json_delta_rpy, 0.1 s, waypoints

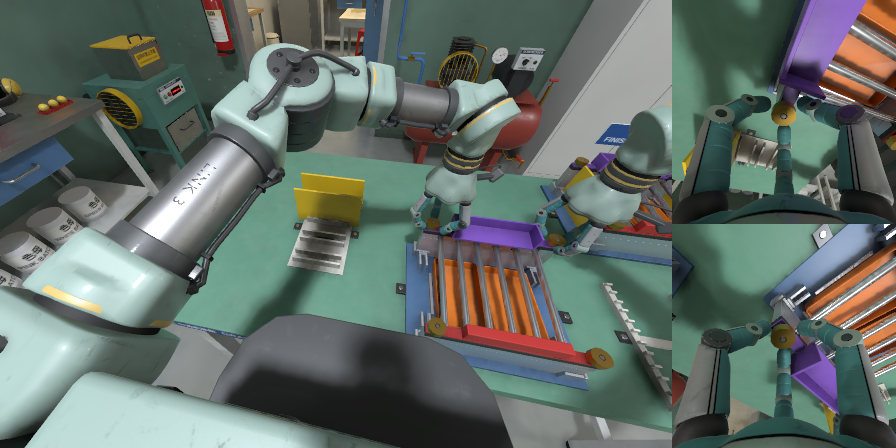R 501 -376 925, 0 0 -100, -37 93 0, 36, tips 0 -26 147, 22 13 147, -23 13 147. L 501 -128 925, 0 0 -100, -62 -79 0, 36, tips 0 26 147, 22 -13 146, -23 -13 146. Base. Camera 103 12 1331, 65 13 -75, 19 -98 0

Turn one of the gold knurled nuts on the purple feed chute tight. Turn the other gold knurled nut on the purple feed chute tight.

{"right": {"position": {"x": 0.1, "y": 0.1, "z": -0.7}, "rotation": {"roll": -0.1, "pitch": 0.3, "yaw": -0.5}, "grip": 0.19, "thumb": {"thumb_x": 0.0, "thumb_y": 5.0, "thumb_z": 0.0}, "index": {"index_x": -3.0, "index_y": -2.0, "index_z": 0.0}, "middle": {"middle_x": 3.0, "middle_y": -1.0, "middle_z": 0.0}}, "left": {"position": {"x": -0.1, "y": 0.3, "z": -1.0}, "rotation": {"roll": 0.1, "pitch": -0.3, "yaw": -0.6}, "grip": 0.15, "thumb": {"thumb_x": 0.0, "thumb_y": -5.0, "thumb_z": 0.0}, "index": {"index_x": -9.0, "index_y": 5.0, "index_z": 0.0}, "middle": {"middle_x": 9.0, "middle_y": 5.0, "middle_z": 0.0}}, "base": {"forward": -0.1, "left": 0.0, "turn_left": 0.0}}
